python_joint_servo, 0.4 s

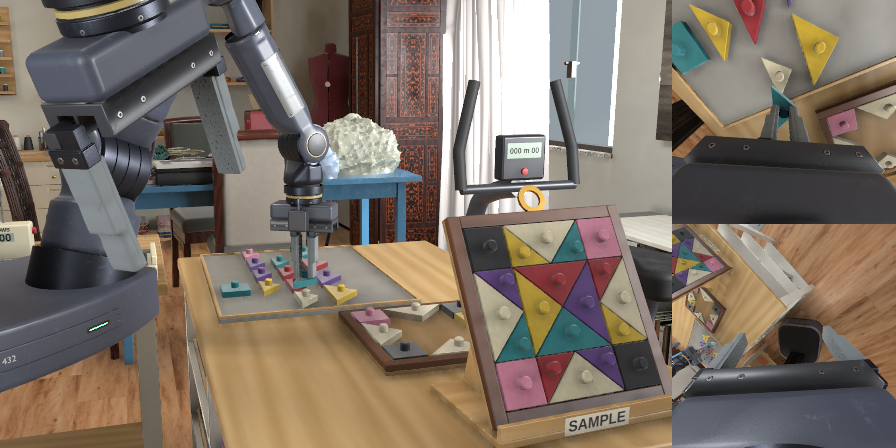R joints 6 43 9 42 -3 95 -3, 603 -236 1125, 0 39 -92, 4 -92 -39, 110. L joints -7 28 -63 120 23 32 37, 281 438 880, 0 0 -100, 97 26 0, 14. Torso joints 531. Base. Camera 919 -591 1197, -48 86 -19, 87 49 -1
right.servo_j([0.111, 0.754, 0.150, 0.727, -0.054, 1.666, -0.048])
right.gripper.move(0.110)
left.servo_j([-0.118, 0.485, -1.097, 2.102, 0.397, 0.556, 0.648])
left.gripper.move(0.014)
torso.move(0.531)
base.move(0.000, 0.000, 0.000)

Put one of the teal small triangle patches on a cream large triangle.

right.servo_j([0.111, 0.752, 0.150, 0.729, -0.054, 1.666, -0.048])
left.servo_j([-0.050, 0.589, -0.888, 1.859, 0.292, 0.668, 0.396])
left.gripper.move(0.011)
base.move(0.000, 0.000, -0.001)
